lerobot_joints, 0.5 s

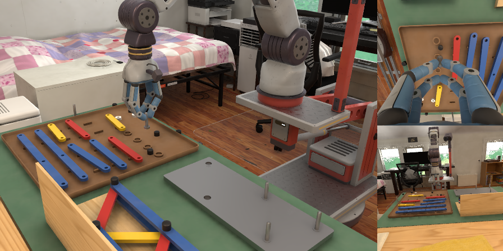R joints 1 31 96 0 53 0, 890 -6 116, 0 0 -100, 100 -1 0, 3, tips 18 -9 146, 18 10 147, -18 6 146, -18 -6 145. Torso joints 291. Base. Camera 1380 802 508, -57 -71 -42, -78 62 1
{"j1.pos": 0.5, "j2.pos": 31.1, "j3.pos": 96.4, "j4.pos": -0.2, "j5.pos": 52.6, "j6.pos": 0.1, "grip.pos": 2, "thumb_x.pos": 18.4, "thumb_y.pos": -8.9, "thumb_z.pos": 146.5, "index_x.pos": 18.4, "index_y.pos": 10.0, "index_z.pos": 146.9, "middle_x.pos": -18.4, "middle_y.pos": 5.5, "middle_z.pos": 145.7, "ring_x.pos": -18.4, "ring_y.pos": -5.9, "ring_z.pos": 145.4, "t1.pos": 291.1, "forward.pos": 0.0, "left.pos": 0.0, "turn_left.pos": 0.0}

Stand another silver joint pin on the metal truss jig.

{"j1.pos": -11.5, "j2.pos": 33.7, "j3.pos": 91.6, "j4.pos": 0.2, "j5.pos": 54.6, "j6.pos": 11.9, "grip.pos": 0, "thumb_x.pos": 18.4, "thumb_y.pos": -0.4, "thumb_z.pos": 142.6, "index_x.pos": 18.4, "index_y.pos": -3.4, "index_z.pos": 141.0, "middle_x.pos": -18.4, "middle_y.pos": -3.7, "middle_z.pos": 140.9, "ring_x.pos": -18.4, "ring_y.pos": 3.5, "ring_z.pos": 140.9, "t1.pos": 291.1, "forward.pos": 0.0, "left.pos": 0.0, "turn_left.pos": 0.0}
